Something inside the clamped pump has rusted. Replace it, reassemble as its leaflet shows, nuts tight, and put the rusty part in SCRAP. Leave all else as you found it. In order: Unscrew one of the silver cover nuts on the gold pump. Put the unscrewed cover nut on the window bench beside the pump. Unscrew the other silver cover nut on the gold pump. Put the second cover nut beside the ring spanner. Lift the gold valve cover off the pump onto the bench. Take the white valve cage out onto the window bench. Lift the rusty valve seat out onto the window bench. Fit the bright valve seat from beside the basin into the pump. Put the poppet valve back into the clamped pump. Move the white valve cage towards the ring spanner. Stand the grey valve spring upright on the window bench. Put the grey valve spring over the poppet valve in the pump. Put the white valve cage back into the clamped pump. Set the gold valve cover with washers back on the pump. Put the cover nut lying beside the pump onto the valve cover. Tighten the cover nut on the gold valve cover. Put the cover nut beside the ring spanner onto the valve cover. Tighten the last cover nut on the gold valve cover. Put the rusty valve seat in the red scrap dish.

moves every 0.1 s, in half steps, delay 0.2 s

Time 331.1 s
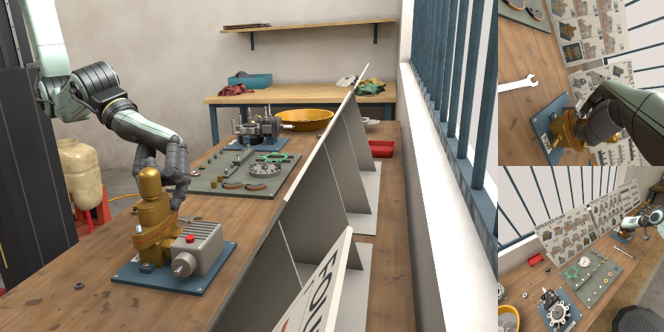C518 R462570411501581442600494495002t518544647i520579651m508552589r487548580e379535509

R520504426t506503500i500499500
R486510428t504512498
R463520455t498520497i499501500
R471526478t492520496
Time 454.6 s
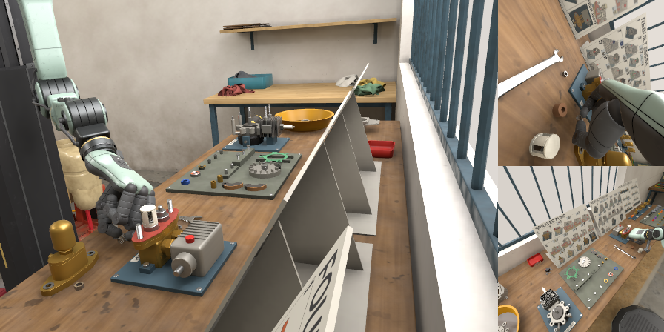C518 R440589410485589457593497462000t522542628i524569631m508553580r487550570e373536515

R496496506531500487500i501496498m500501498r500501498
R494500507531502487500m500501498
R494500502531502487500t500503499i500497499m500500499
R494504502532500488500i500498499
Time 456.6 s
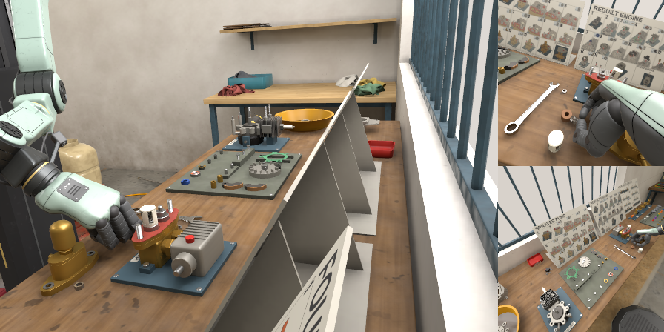C518 R438591417517593533592497460000t522545628i525566631m508552588r487548578e377530488

Rt500494500i499507500
Rt500491500i499510500
Ri499508500
hold
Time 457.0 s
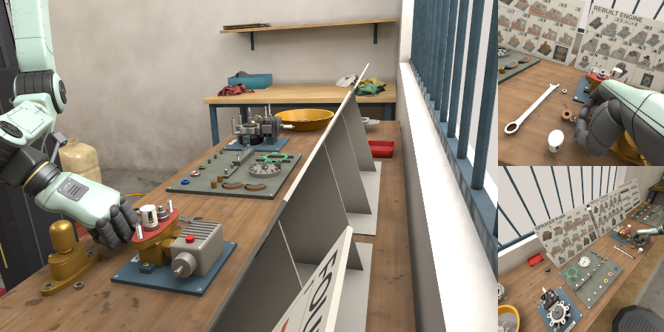C518 R438591417517593533592497460002t522541629i524571631m508553589r487548580e377530488

hold
hold
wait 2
R501496502500496500500
R502492504500492500500
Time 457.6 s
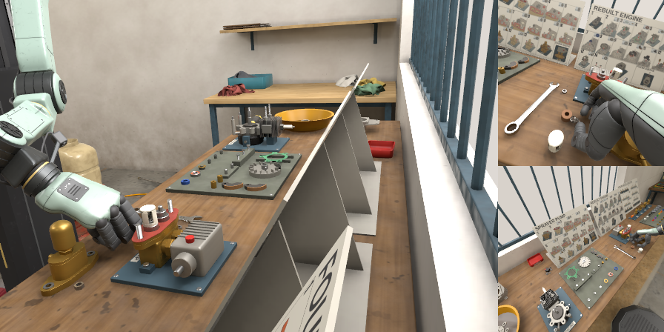C518 R438591417517593533592497460007t522538629i524575631m508553589r487548580e377530488

R504494505500484500500
R507500510500474500500
R509504511500470500500
R508504509501470502500
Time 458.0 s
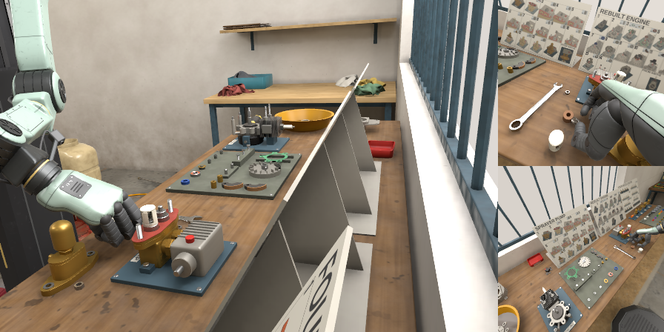C518 R439590419513593535596497472007t522538629i524575631m508553589r487548580e378529485

R503506507503478501500
R502512504502488499500
R501514502
R501514502
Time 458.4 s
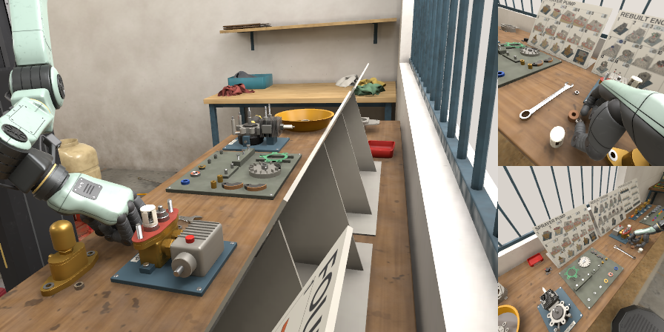C518 R439592420507593537599497488007t522538629i524575631m508553589r487548580e381525479

R500508500
hold
R500502500
hold
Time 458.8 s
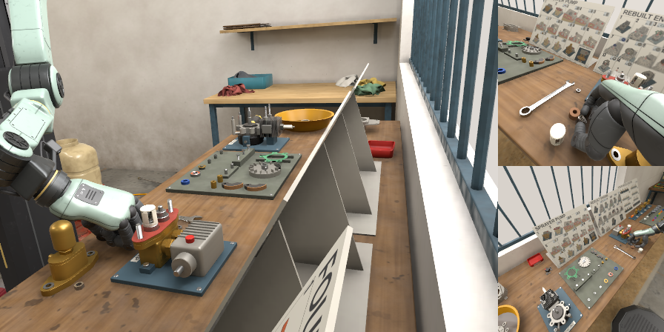C518 R439594420507593537599497488007t522538628i524575631m508553589r487548580e381525478

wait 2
Ri500499500
Rt500498501i500501500
R500500500
R500500500500508500500t499497501
R502500499500522500500
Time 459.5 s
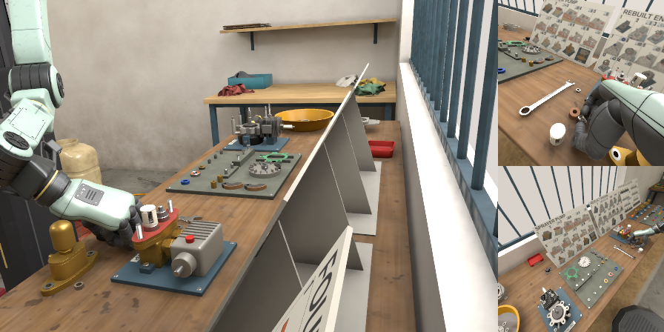C518 R439594420507593537599497488007t523538628i524576631m508553589r487548580e381525478

R500500500500530500500
R500500500500532500500
R500502500500530500500
R500502500499526498500
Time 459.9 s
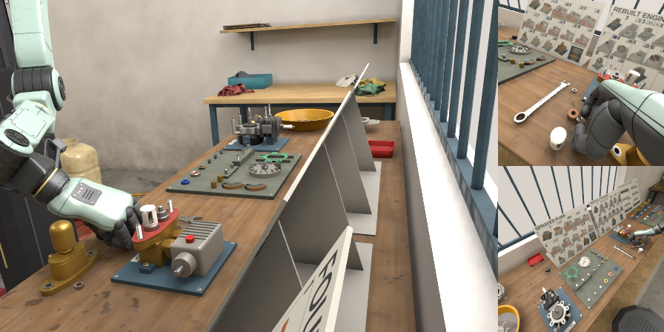C518 R440594420513593535596498472010t522536629i524576631m508553589r487548580e378529486

R500502500499518498500
Rt501500500
Rt501501500
hold
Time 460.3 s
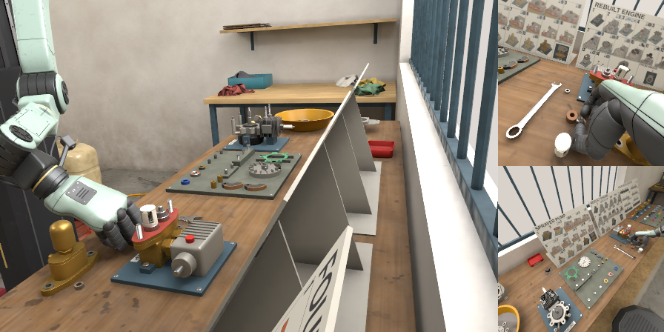C518 R440594420519593533590497456010t522535629i524576631m508553589r487548580e377531492

R501502502
Rt500502500i500498500
Rt500504500i501495500
hold
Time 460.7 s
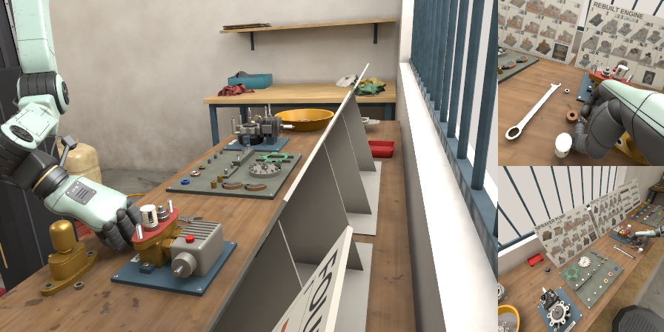C518 R440594420519593533590497456009t523536629i524576631m508553589r487548580e377531492

Ri500495500
Rt499502500i500495500
Ri500495500
Rt499499500i500499499
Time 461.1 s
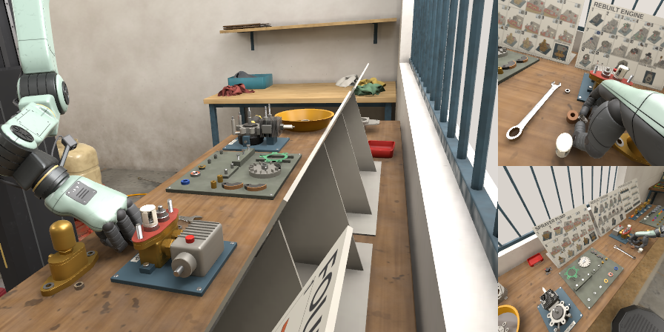C518 R440594420519593533590497457003t523540628i524571631m508553589r487548580e377531492

Rt500501499i501498498m500500497r500500497
Rm500500496r500500496
Rt500504499i500496499
Ri500496499m500500496r500500496
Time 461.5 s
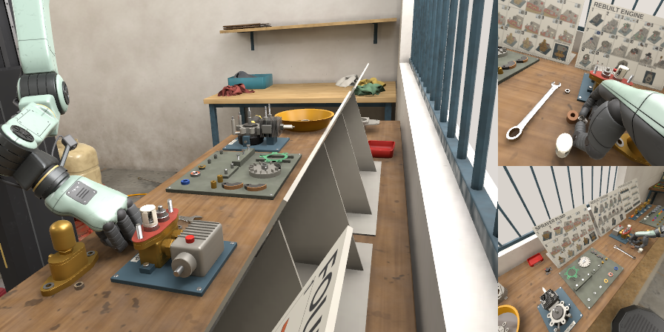C518 R440594420519593533590497456002t523539628i525569630m508553587r487548578e377531492

Rt500503499m500500496
Rt500501500i500498499m500500496r500501497
hold
Rr500501499
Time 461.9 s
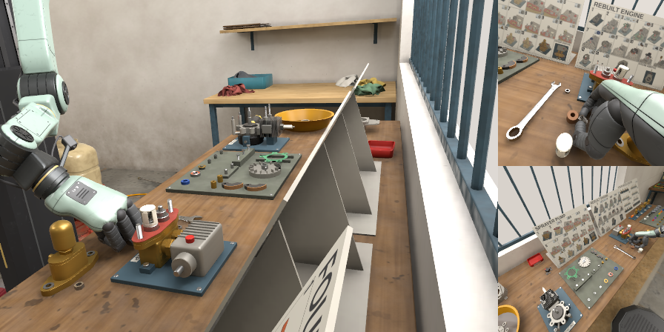C518 R440594420519593533590497456001t523540628i524568631m508553582r487548574e377531492

Rm500500501
hold
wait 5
R499496498
R499488498
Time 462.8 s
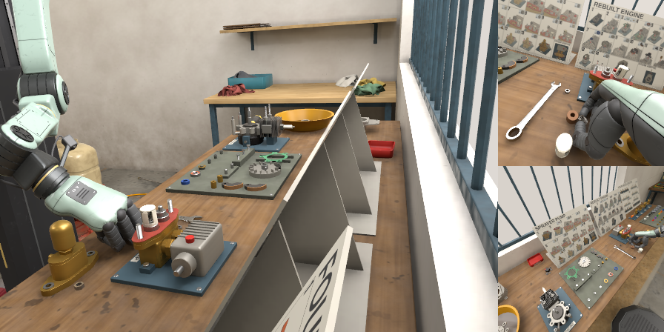C518 R440594420519593533590497456002t523540628i524568631m508553582r487549572e377531492

R502476499
R504466505
R509466516502500499500
R513474531506498498500
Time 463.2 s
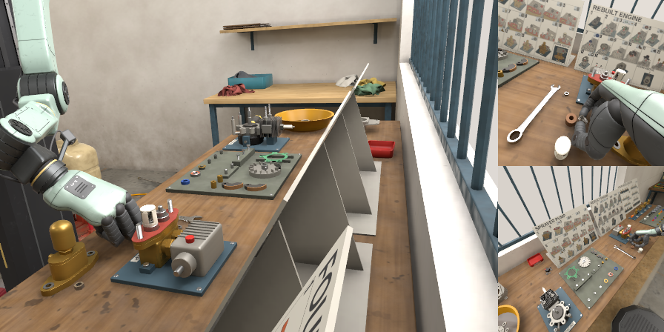C518 R440589420519593532590497456002t523539629i524568631m508553582r487549572e377531492

R522484551509498496500
R530490570513498494500
R535494585515498494500
R535496592515498494500
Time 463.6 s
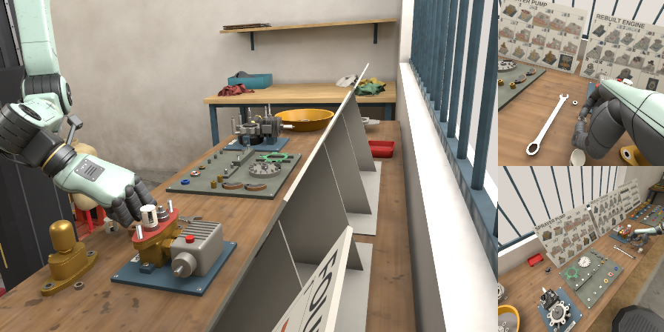C518 R445585431521590538590497457002t522539629i524568631m508553582r487549572e376533499

R533506592517498493500t501503499i501497499
R532514589518498492500t501504499m500500499
R529518581517498493500i501496499r500501499
R523518568512498493500t500504498i500496498m500500498r500501498
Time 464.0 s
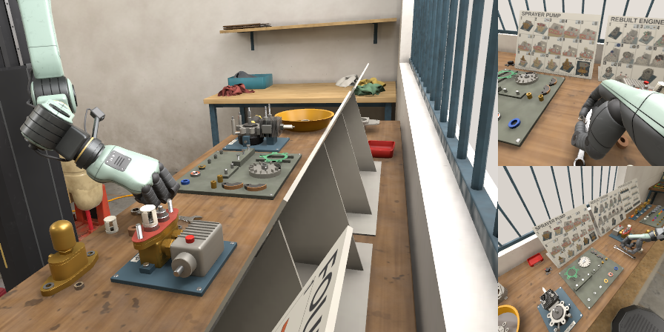C518 R453585452524584549591498458002t523540628i525568631m508553582r487549572e374536510

R516516547508500494500m500500498
R509516526507500497500t500503499
R504518514i501497499
R502518506m500500501r500500501
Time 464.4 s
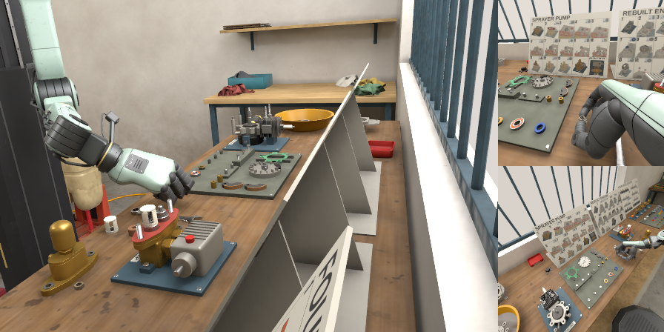C518 R457589463527579555591498459001t523540628i524568631m509553579r487550570e372536515

R501516502m500500502
R500514500i500497499r500499502
hold
R500502500
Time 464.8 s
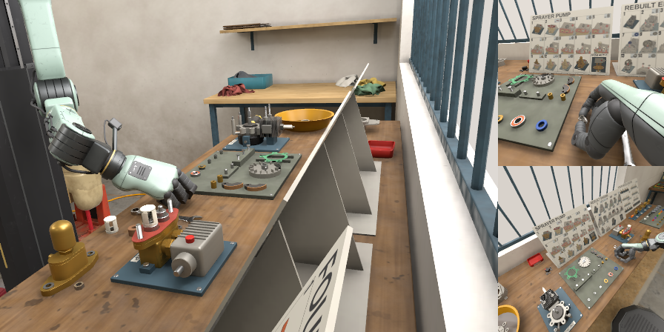C518 R457593464527579556591498459001t523540628i525568631m509553581r487550572e372536515

hold
hold
Rt501503499
hold
hold
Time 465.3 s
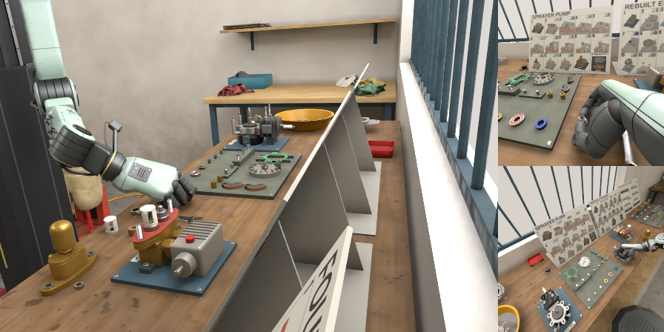C518 R457593464527579555591498459001t523540628i524568631m509553581r487549572e372536515

R500502500498500494500
R500504500496500491500
R500504500497500493500
R499504498i501496498r500501499
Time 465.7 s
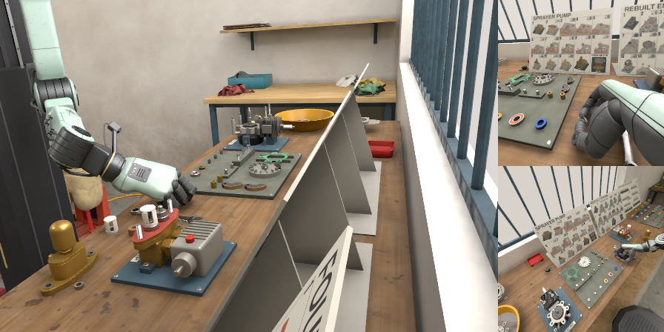C518 R457593464530579554591494459001t523540629i524568631m509553581r487549572e372536516

Rt501504499m500500499
Rm500500498r500501498
hold
Rm500500498
